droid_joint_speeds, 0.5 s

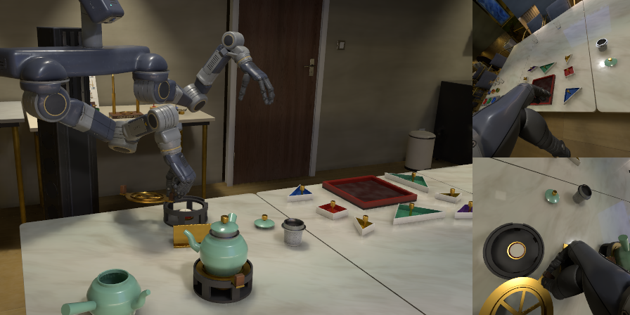R joints -80 62 74 105 -56 -100 -37, 383 -16 110, -36 -14 -92, 85 36 -39, 2, tips 18 34 124, 17 56 125, 6 45 63, -10 43 56, -22 42 51. L joints 97 80 -39 98 87 -105 -5, 334 490 334, 0 0 -100, -100 0 0, 96, tips 15 12 123, 21 -106 124, 4 -106 125, -13 -107 122, -28 -104 102. Torso joints 505. Base. Camera 1258 -1009 606, -53 80 -27, 83 56 3

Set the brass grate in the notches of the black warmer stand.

[0.01, 0.12, -0.16, -0.64, 0.12, 0.09, -0.18, 1.00, -0.004, -0.001, 0.000, 0.000, 0.000, 0.000, 0.000, 0.000, 0.000, 0.000, 0.000, 0.000, 0.000, 0.000, 0.000, 0.00, 0.00, 0.00, 0.00, 0.00, 0.00, 0.00, 0.00, 0.000, 0.000, 0.000, 0.000, 0.000, 0.000, 0.000, 0.000, 0.000, 0.000, 0.000, 0.000, 0.000, 0.000, 0.000, 0.000, 0.000, 0.000, 0.000]
